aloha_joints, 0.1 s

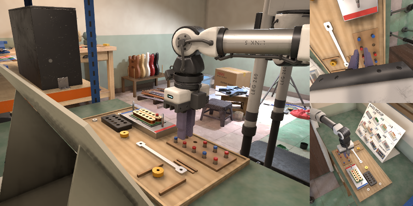R joints -51 97 88 124 83 88 18, 629 -79 55, -1 0 -100, -100 1 1, 16. Torso joints 648. Camera 1039 275 316, -62 -71 -32, -76 65 1
[-0.890, 1.687, 1.544, 2.168, 1.454, 1.528, 0.308, 0.14, 0.648]

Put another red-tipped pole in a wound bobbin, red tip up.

[-0.889, 1.683, 1.554, 2.169, 1.465, 1.524, 0.306, 0.14, 0.648]
